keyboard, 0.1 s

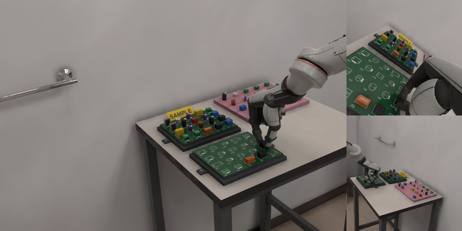R 211 607 1042, -2 100 4, -47 -4 88, 3, tips 22 49 177, 23 83 178, 9 64 89, -15 61 80, -31 60 72. Base. Camera 654, -4 44 90, 100 8 0

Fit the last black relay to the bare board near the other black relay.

> z3 thumb 0 -1 -1 index 0 1 -1
